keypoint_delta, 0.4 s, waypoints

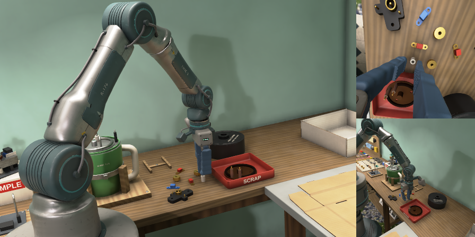R 19 642 1406, -1 100 -1, -24 1 97, 22. Camera 681, -3 31 95, 100 10 0

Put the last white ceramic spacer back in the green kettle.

R497523500504500500502500500
